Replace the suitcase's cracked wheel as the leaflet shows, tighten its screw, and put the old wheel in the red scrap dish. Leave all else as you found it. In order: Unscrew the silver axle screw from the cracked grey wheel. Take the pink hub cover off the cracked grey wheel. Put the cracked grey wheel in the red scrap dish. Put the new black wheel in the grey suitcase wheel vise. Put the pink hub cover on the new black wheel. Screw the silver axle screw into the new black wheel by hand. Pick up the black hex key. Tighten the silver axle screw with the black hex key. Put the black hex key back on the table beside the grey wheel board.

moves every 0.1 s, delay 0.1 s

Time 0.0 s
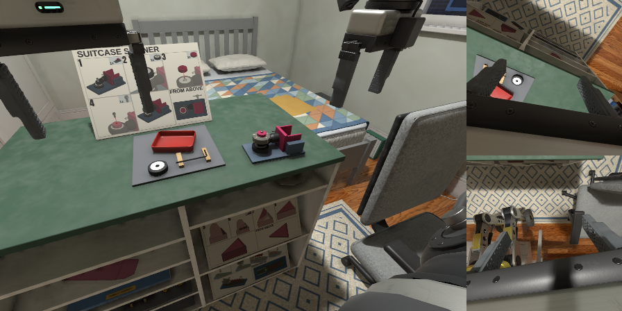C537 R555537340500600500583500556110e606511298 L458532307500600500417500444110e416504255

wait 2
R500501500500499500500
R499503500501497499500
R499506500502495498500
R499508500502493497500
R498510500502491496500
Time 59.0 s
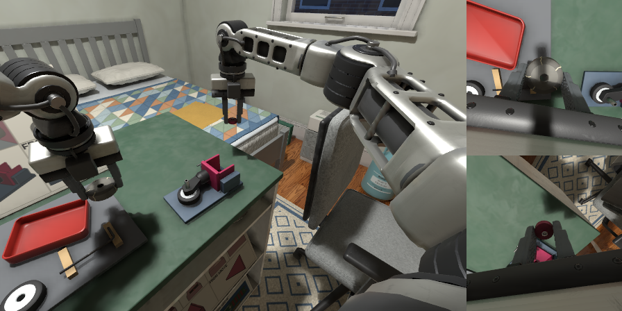C537 R499573385500600500599500511027e549526334 L427578318488598516579500561052e404506246

L452506484500484501500
L458512487500486500500e486502484
L467518490501489500500e490505490
L482521494500494501500
L495520498
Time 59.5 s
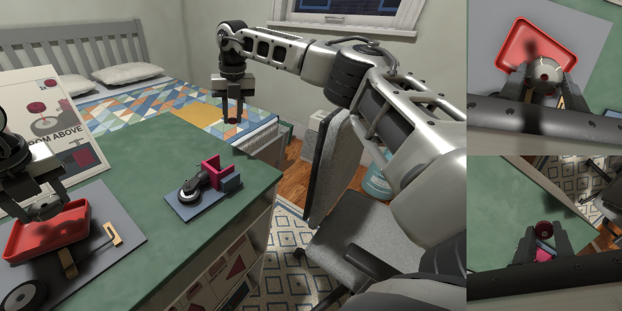C537 R499572385500600500599500511027e549525334 L408584312485598513564499577052e397508239

L500512500
hold
hold
L498507500501500500500
L495515500
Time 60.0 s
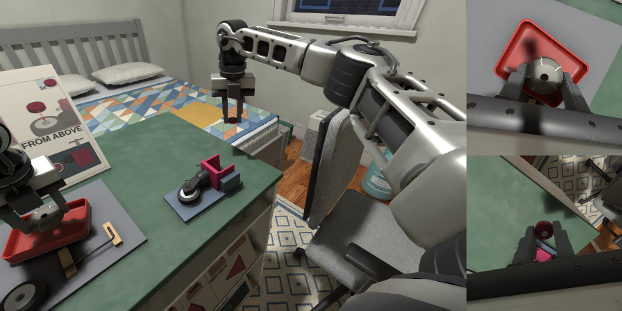C537 R499572385500600500599500511027e549525334 L407588311484598513563500577052e396510239

L496518500
L498514500
L500508500
L501503500500500500514
L501500500500500500510
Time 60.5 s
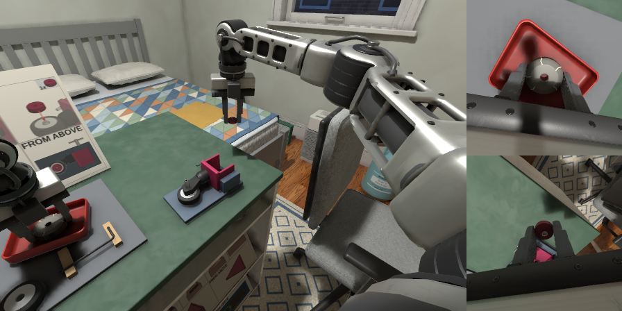C537 R499572385500600500599500511027e549525334 L406595311484598513563500577056e396513240

hold
hold
hold
hold
L499488500
L500477498500498500503
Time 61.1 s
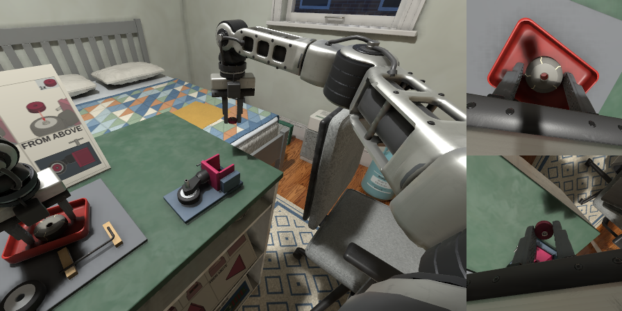C537 R499572385500600500599500511027e549525334 L406592311484598514563500578062e396512240

L504475488500491499500
L508480476499483499500
L510488467499478499500
L512497463499475499500
L512501462499473500500
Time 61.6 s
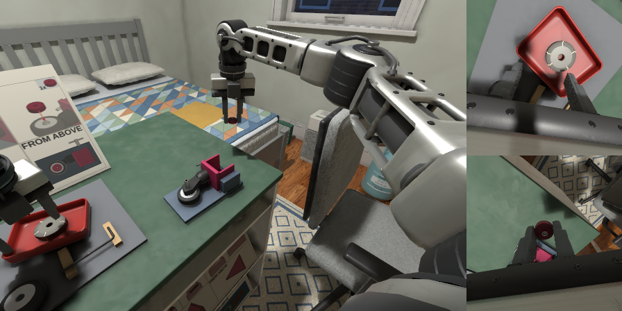C537 R499572385500600500599500511027e549525334 L411585296482598507531499595065e394504232

L512501462499473500500
L511501464499475500500e494498487
L510502468499478501500
L508505477500483501500
L505507486500489501500
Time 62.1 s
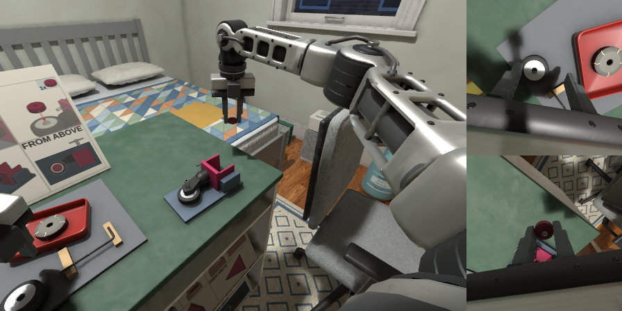C537 R498572385500600500599500511027e549526334 L416586281479598499494500600065e393501226

L502505494
L501502498
hold
hold
L500510500500500499500
L500520500
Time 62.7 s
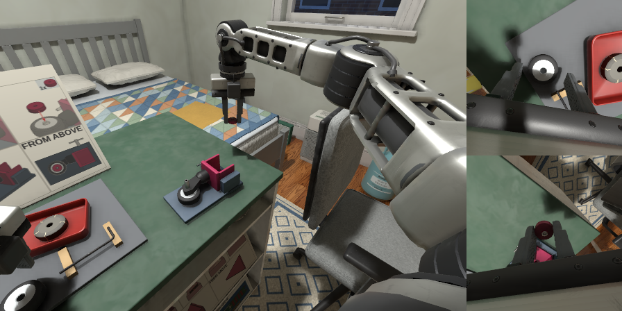C537 R498572385500600500599500511027e549526334 L417589279480598498490500600065e392502227

L500523500e496518508
L500519501e494519505
L500511500e495512501
L500503500e498504500
hold
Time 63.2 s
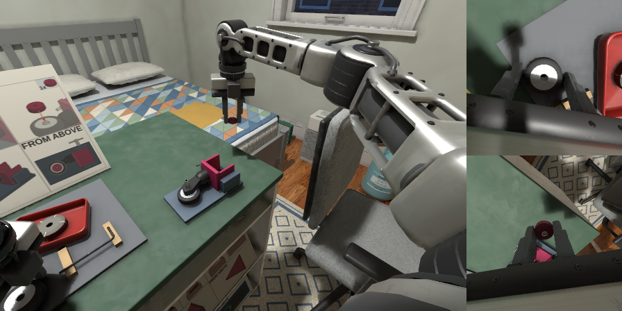C537 R499572385500600500599500511027e549526334 L417597279480598498490500600065e390509229

hold
L499500500500500500460
L500500500500500500460
L500500500500500500460
L500500500500500500490
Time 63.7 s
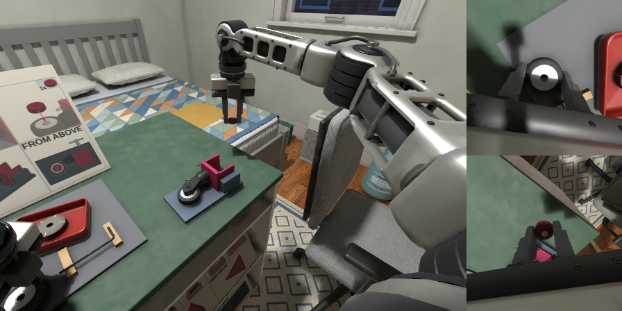C537 R499573385500600500599500511027e549526334 L417597279480598498490500600053e390509229

L500500500500500500490
L500500500500500500490
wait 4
L500487500
L501473501
L504462504500503500500
L509458509499508499500
L520468520499516498500
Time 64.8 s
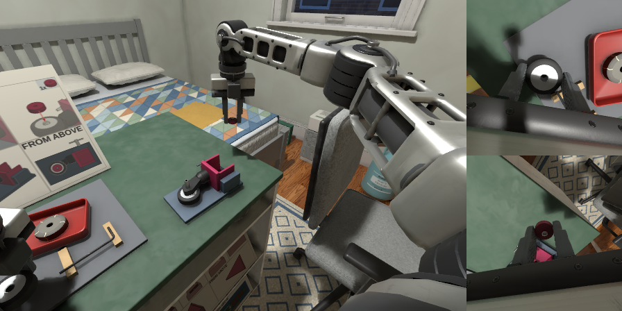C537 R499573385500600500599500511027e549526334 L418585281480598499493500600053e392503226

L531483530499524497500
L537493534499528497500
L537496535500528498500e521501532
L537497535501528498500
L537497535501529498500
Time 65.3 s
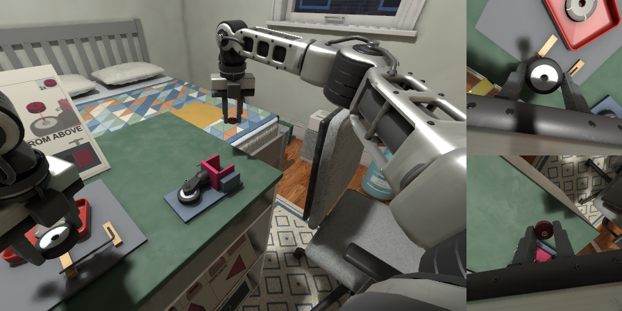C537 R499573385500600500599500511027e549525334 L435577297485599505539501592053e401503241

L537497534501529499500
L536497535501528499500
L536497535502528499500
L536497535502529500500
L537497535503529501500
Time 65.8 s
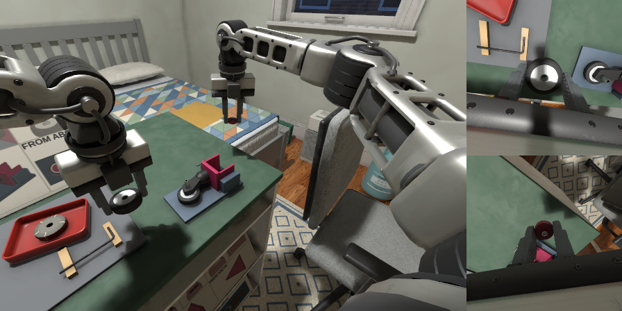C537 R499572385500600500599500511027e549525334 L456575318492599513584499555053e415508256

L537497535503528501500
L534500533504526501500
L530503529504524501500
L519511518503515501500
L508516508501506501500
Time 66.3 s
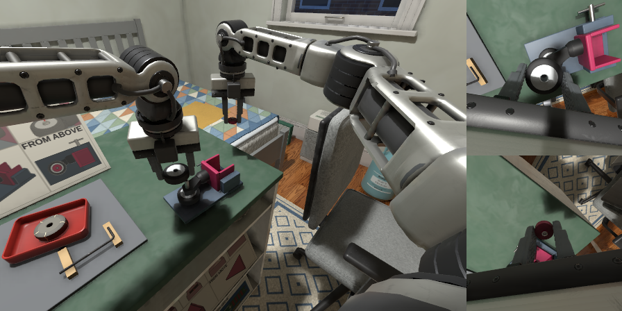C537 R498573385500600500599500511027e549525334 L473577334497598520599500514053e430515266

L501512502
hold
L499500500
L499500500500500500500
hold
L499502500
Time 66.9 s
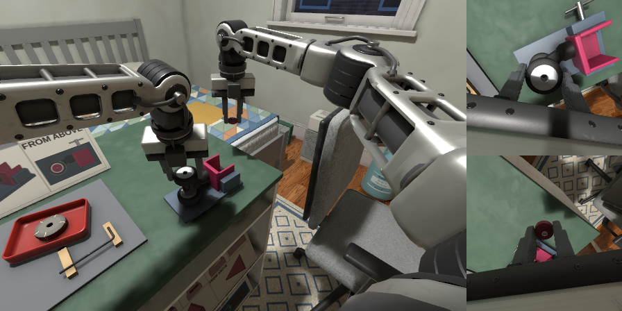C537 R499573385500600500599500511027e549526334 L473580334498598520599500513053e430517267

L499504500501501500500
L500505500
L500505500
L501505500
L500505500
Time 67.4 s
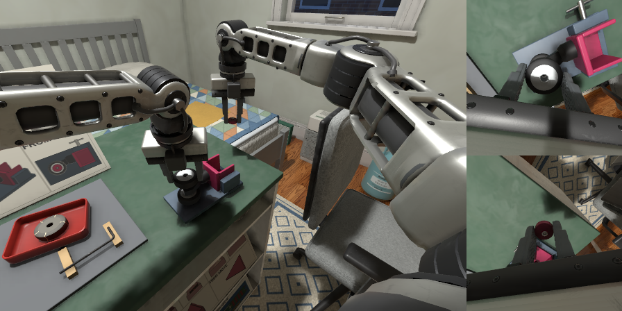C537 R498573385500600500599500511027e549526334 L473582334498598521599500512053e430518267

L500506500
L500505500
L500505500
L500505500
L500505500
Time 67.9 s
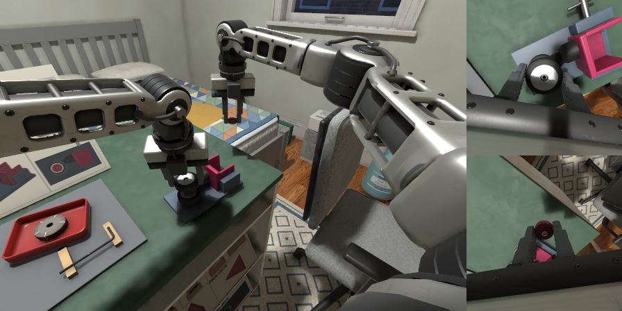C537 R499573385500600500599500511027e549526334 L473585334498598521599500512053e430519267

L500505500
L500505500
L500505500
hold
L500500500
hold
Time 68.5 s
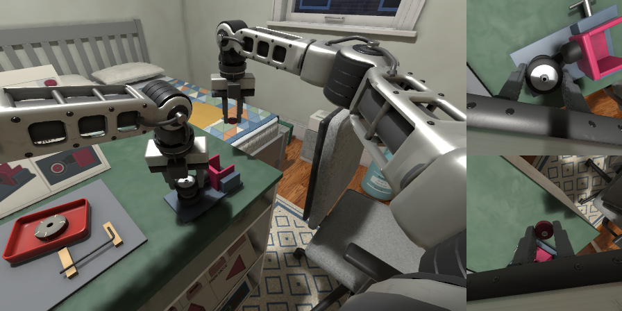C537 R498572385500600500599500511027e549526334 L473586334498598521599500512053e430520267

hold
hold
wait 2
L500500500500500500517
hold
hold
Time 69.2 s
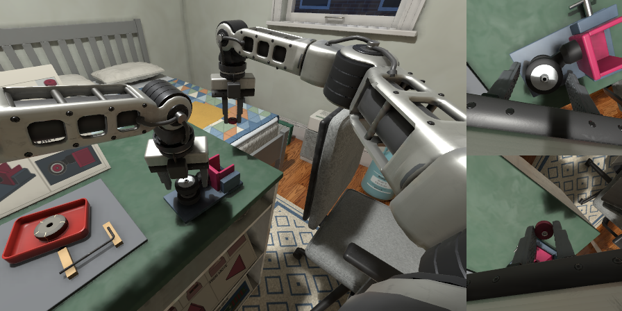C537 R499573385500600500599500511027e549526334 L473586334498598521599500512070e430520267

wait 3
R496500491500494500500 L500488500
R491500481500487500500 L498476499500501500500
R487500473500481500500 L490471491498505501500
R483500468500476500500 L480475481497510502500
R482500464500474500500 L469486473496515503500
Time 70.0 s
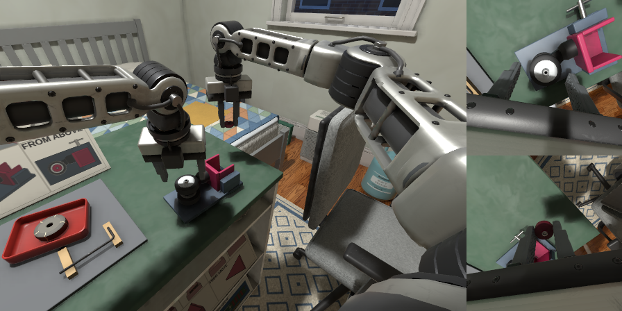C537 R494573376500600500595500532027e553526334 L470577332498598520600501507070e425514264

R481500462499474500500 L463497467495518503500
R481500462499473500500 L461503465494520502500
R481501462500473500500 L460504465494520502460
R481501462500473500500 L460504464494520502460
R481500463499473500500 L460504464494520502460
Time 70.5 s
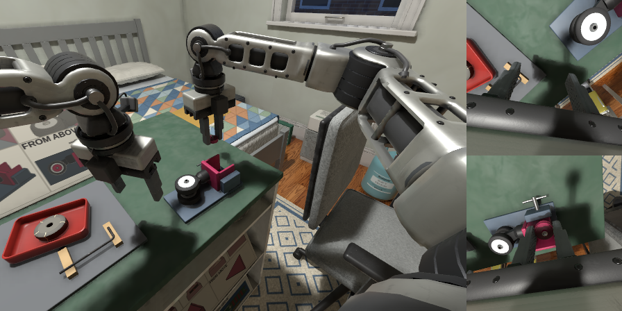C537 R483573354500600501564500577027e553526334 L448576311499599511595505468037e404513250

R481500463499473500500 L461504465495520501485
R482501463500474500500 L461504465495520501500
R483505465500476500500e487498500 L463503467495519501500e477502468
R485509470500479500500 L467503470495517501500
R491514482500487500500 L474502477496513500500
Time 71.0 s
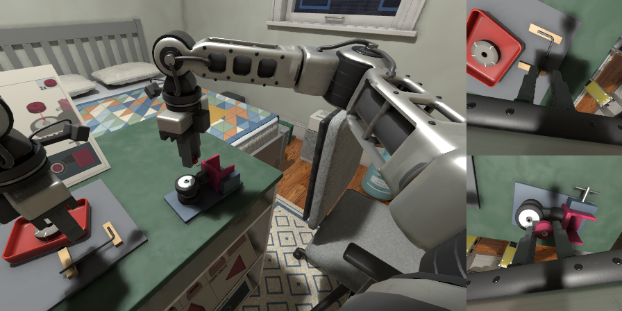C537 R475574336500600500525500597027e546526334 L430577295500600503579502439022e390515232

R496517494500495500500 L481501483497509500500
R499512500 L490500491498505500500
hold
R501500500
hold
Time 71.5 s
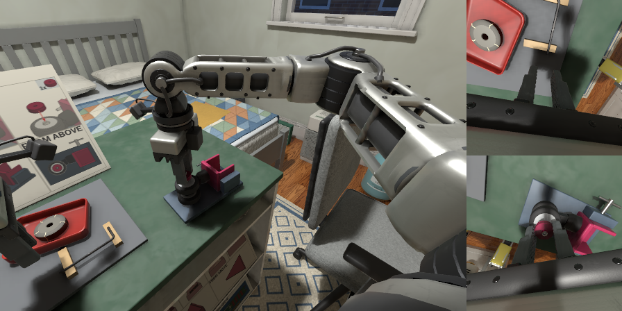C537 R473579333500600500518500598027e546528335 L423578288500600500571500430022e387516227

R500500500
R500502501499500500500
R500504501
R500505501
R500505500
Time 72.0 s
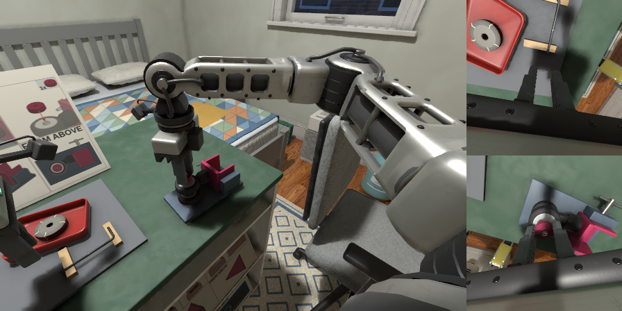C537 R473581333500600499518501598027e546529335 L423578288500600500571500430022e387516227

R500505500
R501505500
R500504500
R500504500
R500503500
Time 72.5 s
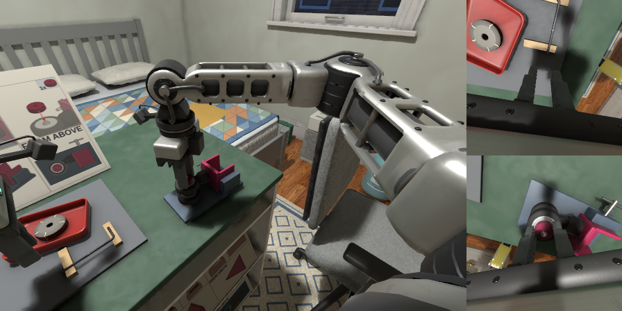C537 R473583333500600500518500598027e546530335 L423578289500600500571500430022e387516227

hold
R500500500
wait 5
R500500500500500500514
R500500500500500500509
hold
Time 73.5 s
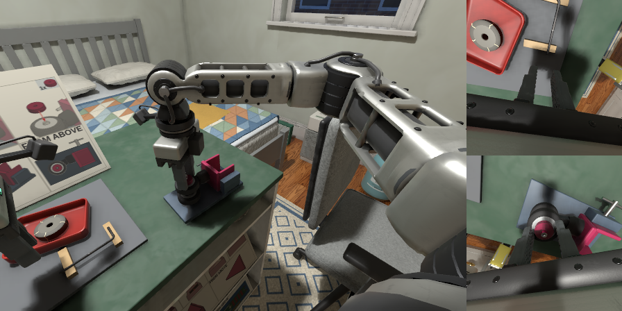C537 R473583333500600500518500598035e546530335 L423578288500600500571500430022e387516227

R500497500
R500493500
R499492501
hold
R500499500
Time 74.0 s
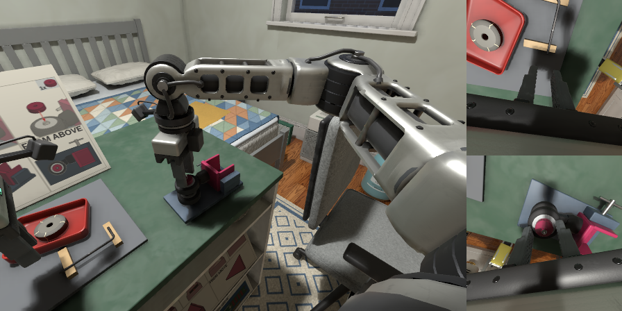C537 R473581334500600499518501598036e545529335 L423578288500600500571500430022e387516227

hold
hold
hold
R500500500500501500464
hold
hold
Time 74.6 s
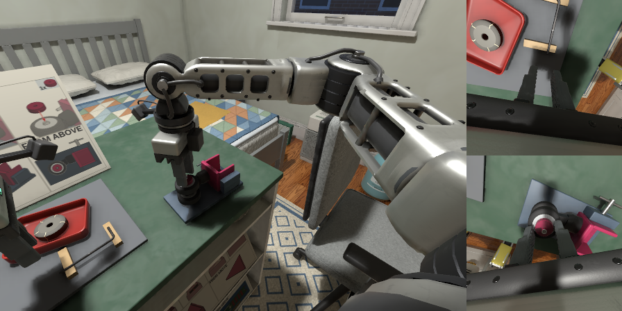C537 R473580333500600500518501598007e546529335 L423578288500600500571500430022e387516227

hold
hold
R500500500500514499500
R500500500500536499500
R500500500500550500500
R500500500500555500500
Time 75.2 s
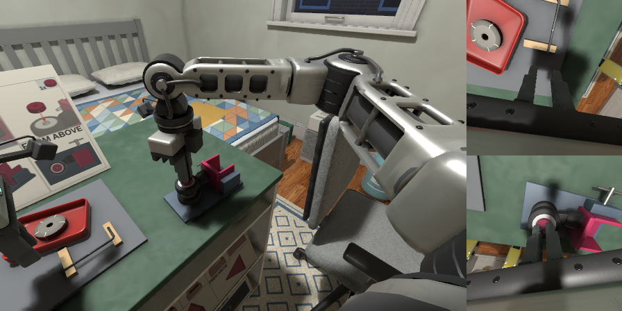C537 R473581333500600499559500581007e545529335 L423578288500600500571500430022e387516227

R500500500500556500500
R500500500500555500500e501496500
R500500500500555500500
R500500500500555500500
R501500500500555499500
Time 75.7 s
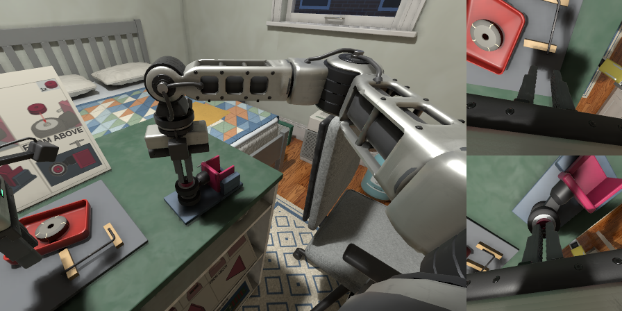C537 R473582333500600499600500490007e545529335 L423579288500600500571500430022e387517227

R501500500500555499500e500494499
R501500500500556500500
R501499500500556500500
R501499500500555499500
R501499500500555499500
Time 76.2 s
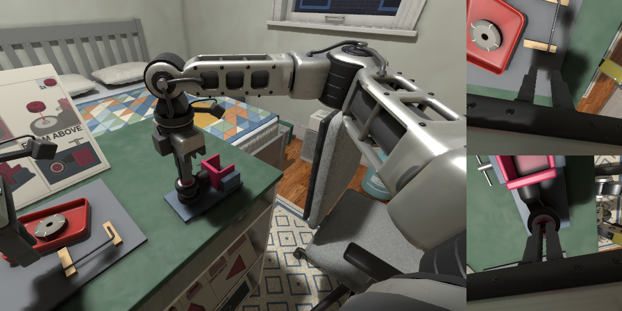C537 R473580333500600499543500410007e546526334 L423578288500600500571500430022e387516227

R501499500500555499500
R501499500500556500500
R501499500500556500500
R501499500500555499500e500493499
R501499500500555499500
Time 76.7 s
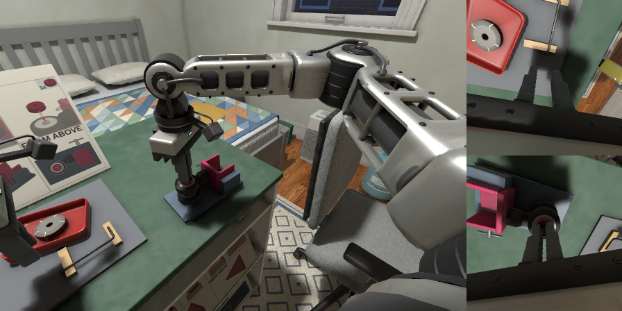C537 R473580333500600499453499412007e546524334 L423578288500600500571500430022e387516227

R501499500500555499500
R501499500500555499500
R501499500500556499500
R501499500500556500500
R501499500500555500500
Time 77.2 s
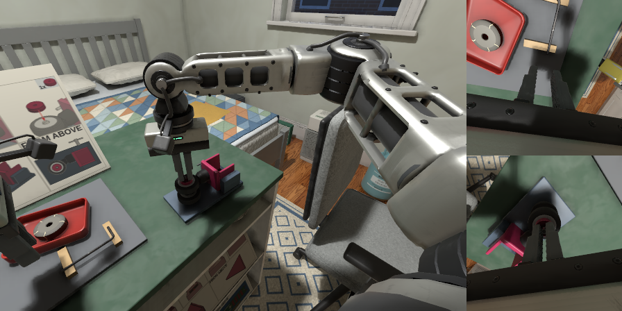C537 R473580333500600499400500495007e546523334 L423577288500600500571500430022e387516227

R501499500500555499500e499493499
R500499500500555499500
R500499500500555499500
R500499500500555500514
R500499500500541500509
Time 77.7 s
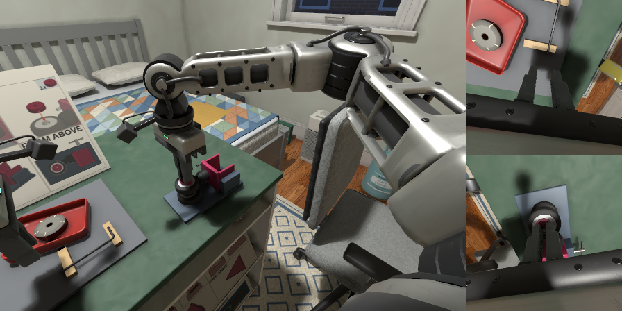C537 R473580333500600499444501583007e545521334 L423578288500600500571500430022e387516227

R500499500500519500500
R500499500500505500500
hold
hold
hold
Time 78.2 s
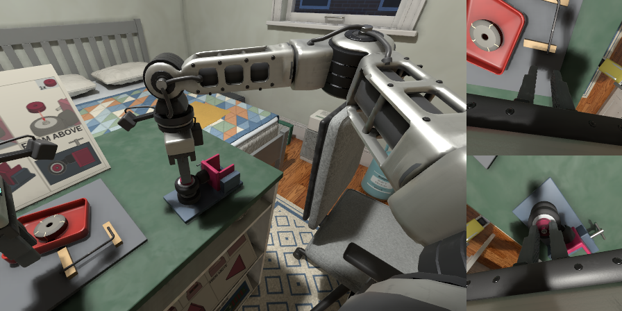C537 R473580333500600500469500595016e545521334 L423578288500600500571500430022e387516227

R500500500500485500500
R500500500500463500500
R501501500500449500500
R501501500500445500500e500500500
R500500500500445500500
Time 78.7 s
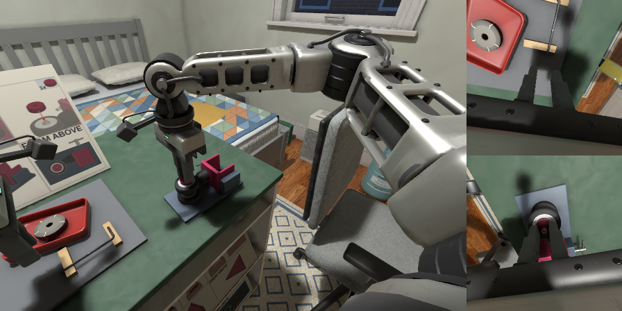C537 R474580333500600499417500556016e546522334 L423578288500600500571500430022e387516227

R499499500500445500500
R500500500500444500500
R500500500500444501500
R500500499500445501500
R500500500500445500500
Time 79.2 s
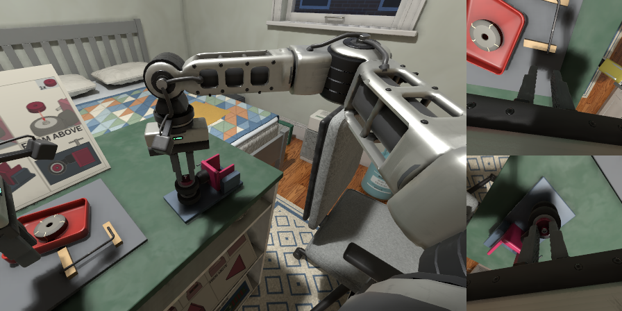C537 R473580333500600499410500457016e546524334 L423578288500600500571500430022e387516227

R500500500500444500500
R500500500500444500500e500500500
R500500500500445500500
R500500500500445501500
R500501500500444501500
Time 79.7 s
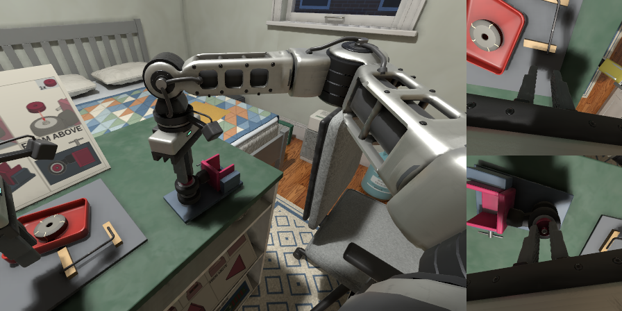C537 R474580333500600499501499400016e546525334 L423578288500600500571500430022e387516227

R500500500500444500500
R500500500500445500500
R500500500500445500500e500500500
R500500500500444500500
R499499500500444500500
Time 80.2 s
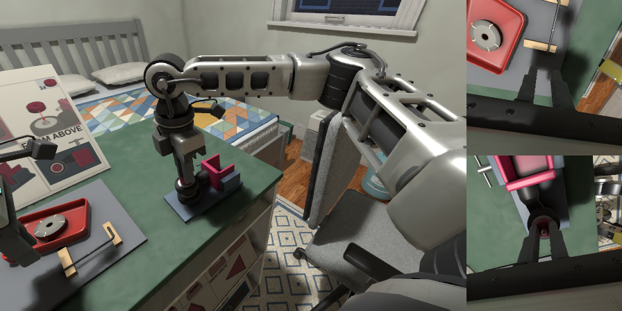C537 R473580333500600500581500442016e545526334 L423578288500600500571500430022e387516227

R500500500500445500500
R500500500500445500500
R500500500500445500500
R500500500499444500500e501500500
R500501500499444500500
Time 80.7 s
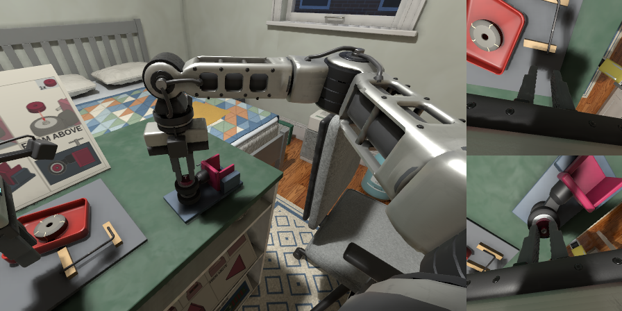C537 R473580333500600499587500549016e545528334 L423578288500600500571500430022e387516227

R500500500500445501500
R500500500500445501500
R500500500500445500500
R500500500500459500500
R500500500500481500500
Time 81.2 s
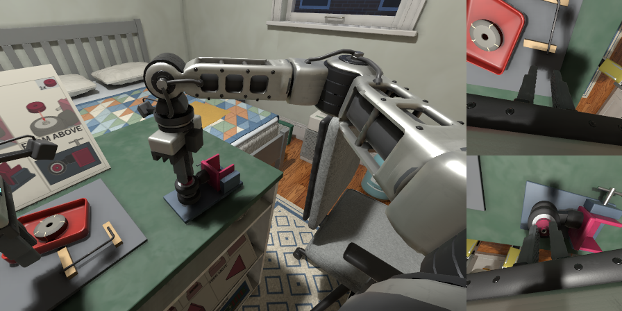C537 R473580333500600499518501598016e545529335 L423578288500600500571500430022e387516227

hold
hold
R500500500500500500484
hold
hold
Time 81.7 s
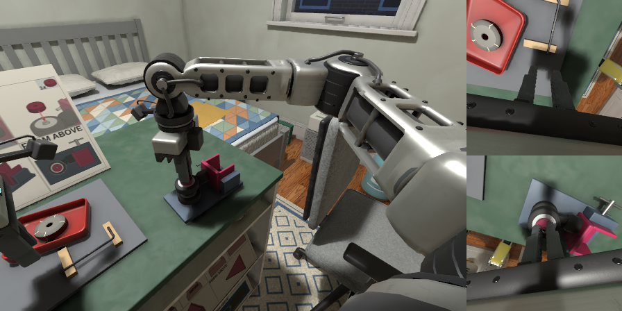C537 R473580333500600499516501599007e545530335 L423578288500600500571500430022e387516227

hold
hold
R500500500500515500500
R500500500500537500500e500496500
R500500500500551500500
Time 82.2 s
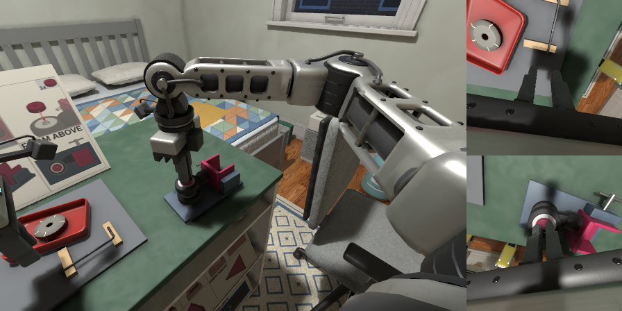C537 R473581333500600499541501591007e545529335 L423578288500600500571500430022e387517227

R500500500500555499500
R500500500500555499500
R500500500500555500500e501495499
R500500500500555500500
R500500500500556499500
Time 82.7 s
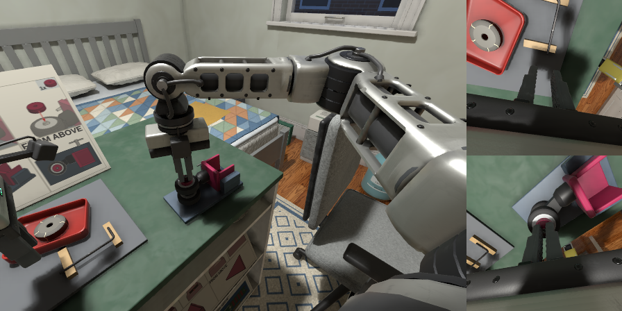C537 R473580333500600499600500502007e546526334 L423577288500600500571500430022e387516227

R501500500500556499500
R501500500500555500500
R501500500500555500500
R501500500500556499500
R501500500500556499500
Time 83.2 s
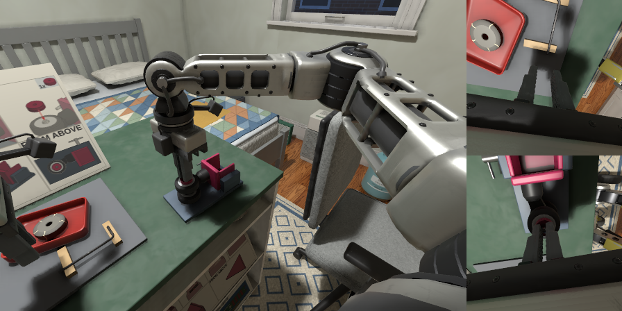C537 R473580333500600499561500421007e546526334 L423577288500600500571500430022e387516227

R501500500500555499500e500495500
R501500500500555499500
R501500500500555499500
R501500500500556499500
R501499500500556499500
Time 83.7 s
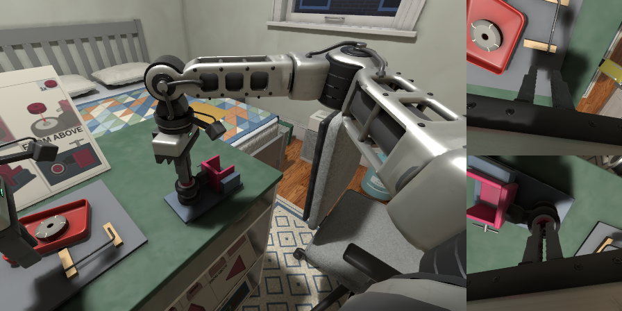C537 R473581333500600499463499407007e546526334 L423578288500600500571500430022e387517227

R501499500500555499500e500494499
R501499500500555499500
R501499499500556499500
R501499499500556499500
R501499499500555500500
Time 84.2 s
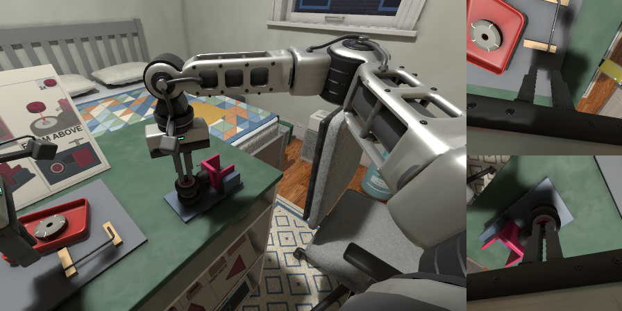C537 R473581333500600499401500485007e545524334 L423578288500600500571500430022e387516227

R501499499500555500500e500494499
R501499499500555499500
R500499499499555499500
R500499499499556500500
R500499499500556500514
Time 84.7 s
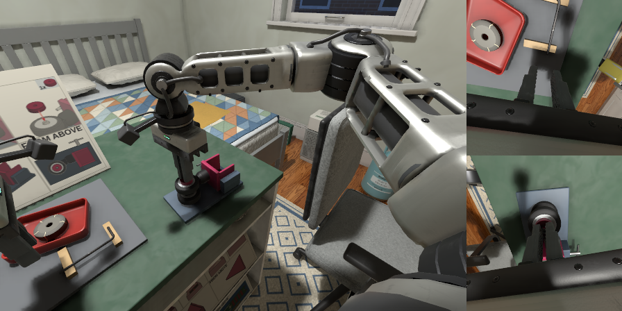C537 R473580333500600499436500577007e545521334 L423578288500600500571500430022e387516227

R500499500500541499509
R500500500500519500500
hold
hold
R500500500500485500500
